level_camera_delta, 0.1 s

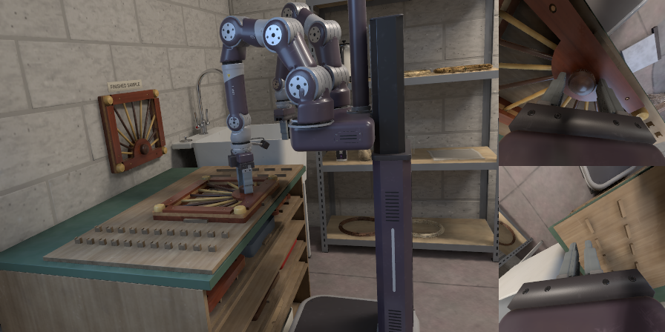R 132 279 1704, 0 100 -1, -61 0 -80, 14. L -51 370 1299, -1 100 0, 30 0 -95, 58. Base. Camera 435, -2 22 97, 99 10 0

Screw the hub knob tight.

R500500500500500500500 L500500500500500500500 B500500500
